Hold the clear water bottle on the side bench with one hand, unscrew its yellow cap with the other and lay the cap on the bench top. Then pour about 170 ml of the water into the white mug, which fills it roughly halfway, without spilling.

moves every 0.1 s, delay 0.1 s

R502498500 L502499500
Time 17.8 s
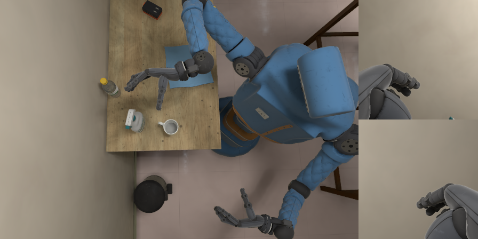C582 R473671294448525418415499553096t517487622i529606624m506607625r482607621e516685392 L552712204445517582584517552096t517513622i529394624m506393625r482393621e647763206

R502495501e503492501 L502495501
R503488501e507480503 L502488501e504486497
R503480502e510468504 L502480501e507477495
R503477501e511464503 L503477500e507474496
R502480500e508467502 L502480500e505476498
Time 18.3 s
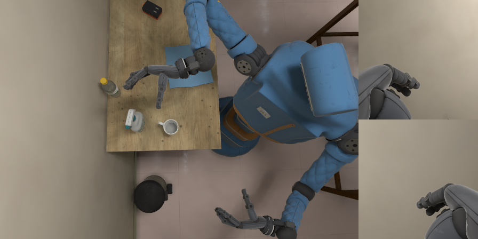C582 R473665294448525418415499553096t517487622i529606624m506607625r482607621e519677393 L552706204445517582584517552096t517513622i529394624m506393625r482393621e648758205

R501487500e506476500 L501488499e504483499
R500495500e503488500 Le503493499
hold
hold
hold
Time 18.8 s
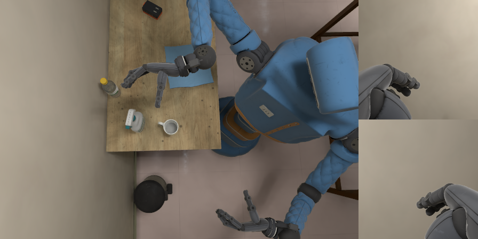C582 R473662294448525418415499553096t517487622i529606624m506607625r482607621e522667394 L551703204446517582584517552096t517513622i529394624m506393625r482393621e651751204

hold
hold
R502499500
R502501500500500498500
R502504499500499497500
R502506499499498495500
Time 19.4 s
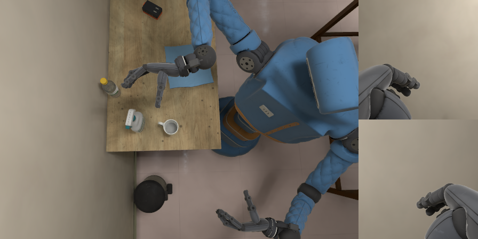C582 R473662294448526418415500553096t517487622i529606624m506607625r482607621e522667394 L552702204445517582584517552096t517513622i529394624m506393625r482393621e651751204

R502508499499498493500
R502510498499498492500
R503513497499498491500
R504515497499497489500
R506516496499496488500
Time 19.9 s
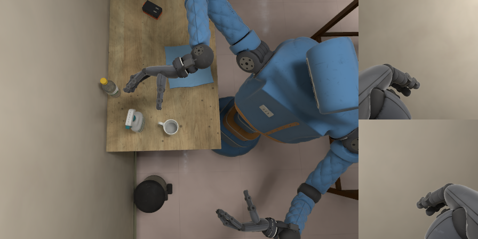C582 R473668292455531416414512550096t517487622i529606623m506607625r482607621e521670394 L552702204445517582584517552096t517513622i529394624m506393625r482393621e651751204

R507517495498495487500
R509519495498495485500
R511519494498495483500
R513519493497494482500
R516519492496492481500
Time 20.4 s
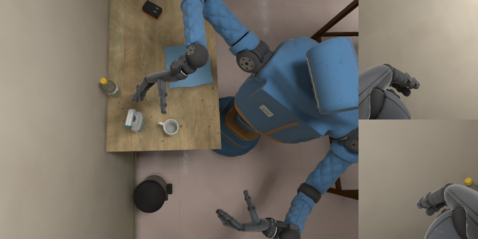C582 R477679289472538412417537542096t517487622i529606623m506607625r482607621e518675394 L552702204445517582584517552096t517513622i529394624m506393625r482393621e651751204

R518518491495492480500
R521516491495492479500
R524513491495490479500
R526510491494489478500
R528507491492489476500
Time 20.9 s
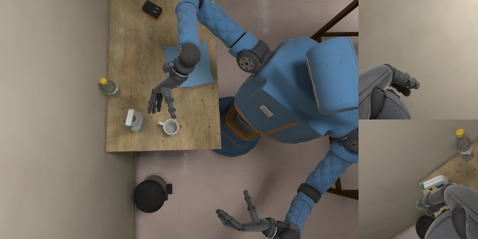C582 R488689284501534406433570525096t517487622i529606623m506607625r482607621e514684393 L552702204445517582584517552096t517513622i529394624m506393625r482393621e651751204

R529503491491489475500
R530498492491489475500
R531493494490488475500
R530488496489487474500
R528483499488487473500
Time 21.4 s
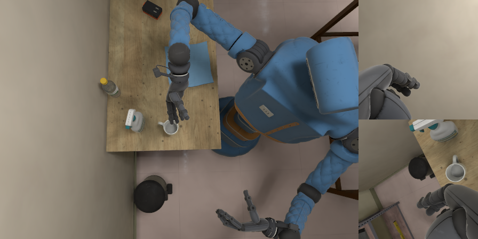C582 R504689279532510406470595500096t517487622i529606623m506607625r482607621e511695392 L552702204445517582584517552096t517513622i529394624m506393625r482393621e651751204

R526479501487488472500
R524476504487487471500e497523495
R521475507488487470500e499521497
R517475511490487468500e500521497
R513475514491486467500e500522495
